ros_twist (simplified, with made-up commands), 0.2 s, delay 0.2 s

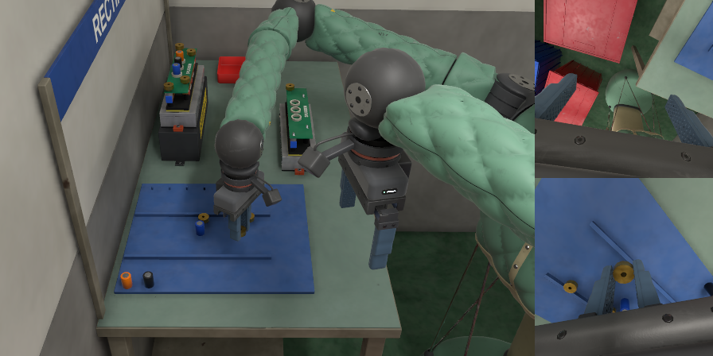R 720 -104 98, 1 -1 -100, 67 74 0, 23. L 606 211 368, 0 0 -100, 0 -100 0, 110. Base. Camera 852 729 876, -17 -77 -61, -98 21 2

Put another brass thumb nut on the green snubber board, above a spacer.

right_twist: {linear: {x: -0.114, y: -0.215, z: 0.045}, angular: {x: -0.02, y: 0.01, z: 1.56}}
right_gripper: {position: 0.000}
left_twist: {linear: {x: 0.000, y: -0.004, z: 0.001}, angular: {x: 0.00, y: 0.00, z: 0.00}}
left_gripper: {position: 0.110}
cmd_vel: {linear: {x: 0.000, y: 0.000}, angular: {z: 0.00}}
